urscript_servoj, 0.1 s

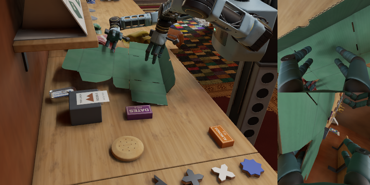R joints 65 26 -58 35 140 -83 -120, 615 -115 893, 1 98 -20, -41 19 89, 100, tips 19 -58 131, 19 58 131, -19 58 131, -19 -58 131. L joints 122 18 -116 113 -79 61 154, 413 3 889, 21 -7 -98, 42 91 2, 60, tips 19 38 131, 19 -38 131, -19 -38 131, -19 38 131. Torso joints 596. Base. Camera 520 1129 1396, -3 -85 -53, -100 2 3
servoj([1.1366, 0.4462, -1.0190, 0.6139, 2.4427, -1.4434, -2.1024]) # right
rq_move(27) # right
set_thumb([0.019, -0.058, 0.131]) # right
set_index([0.019, 0.058, 0.131]) # right
set_middle([-0.019, 0.058, 0.131]) # right
set_ring([-0.019, -0.058, 0.131]) # right
servoj([2.1235, 0.3158, -2.0219, 1.9730, -1.3838, 1.0687, 2.6881]) # left
rq_move(118) # left
set_thumb([0.019, 0.038, 0.131]) # left
set_index([0.019, -0.038, 0.131]) # left
set_middle([-0.019, -0.038, 0.131]) # left
set_ring([-0.019, 0.038, 0.131]) # left
set_torso([0.596])
set_base([0.000, 0.000, 0.0000])

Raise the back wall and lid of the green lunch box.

servoj([1.1370, 0.4469, -1.0191, 0.6150, 2.4424, -1.4433, -2.1022]) # right
servoj([2.0946, 0.2710, -2.1305, 2.0279, -1.6039, 0.9237, 2.9367]) # left
set_index([0.019, -0.039, 0.131]) # left
set_middle([-0.019, -0.039, 0.130]) # left
set_ring([-0.019, 0.039, 0.131]) # left
